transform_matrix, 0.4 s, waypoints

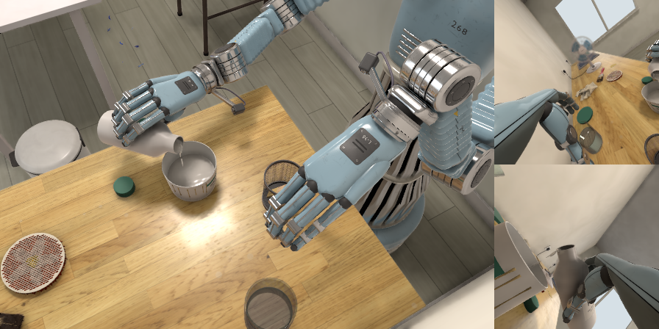R 733 -237 112, 67 -25 -70, 74 24 63, 71, tips 16 46 129, 25 133 128, 6 134 127, -11 131 122, -28 134 106. L 640 130 246, 0 0 -100, -100 7 0, 108, tips 16 -23 126, 25 -155 127, 7 -155 127, -11 -156 122, -28 -156 103. Camera 892 275 806, -34 -39 -86, -76 65 1
right matrix: -0.010 0.739 0.674 0.733 0.939 0.238 -0.247 -0.237 -0.343 0.631 -0.696 0.112; gripper: 0.071; thumb: 0.016 0.046 0.129; index: 0.025 0.133 0.128; middle: 0.006 0.134 0.127; ring: -0.011 0.131 0.122; little: -0.028 0.134 0.106
left matrix: -0.069 -0.998 -0.003 0.640 -0.998 0.069 -0.004 0.130 0.004 0.003 -1.000 0.246; gripper: 0.108; thumb: 0.016 -0.023 0.126; index: 0.025 -0.155 0.127; middle: 0.007 -0.155 0.127; ring: -0.011 -0.156 0.122; little: -0.028 -0.156 0.103

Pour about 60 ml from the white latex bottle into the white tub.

right matrix: -0.038 0.813 0.580 0.730 0.994 0.091 -0.064 -0.232 -0.105 0.574 -0.812 0.109; gripper: 0.056; thumb: 0.016 0.057 0.129; index: 0.024 0.122 0.129; middle: 0.006 0.127 0.127; ring: -0.011 0.130 0.122
